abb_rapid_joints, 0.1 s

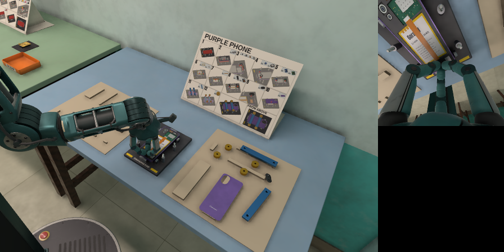R joints 0 3 95 37 -81 113, 426 66 45, 1 1 -100, -40 -92 -1, 4, tips 0 -10 152, 9 5 151, -9 5 151. Torso joints 805. Base. Camera 354 -531 719, 25 69 -68, 96 -29 6
MoveAbsJ [0.1,2.9,94.6,37.0,-81.0,112.6], vmax, fine, tool0;
g_MoveTo 3.7;
Set_thumb [0.0,-10.1,151.7];
Set_index [9.0,5.2,151.2];
Set_middle [-8.6,5.0,151.2];
Set_torso [804.7];
Set_base [0.0,0.0,0.0];

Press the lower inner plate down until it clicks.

MoveAbsJ [-0.8,2.8,94.2,36.3,-80.3,113.2], vmax, fine, tool0;
g_MoveTo 3.4;
Set_thumb [0.0,-9.7,152.4];
Set_index [9.1,4.8,152.4];
Set_middle [-8.8,4.7,152.1];
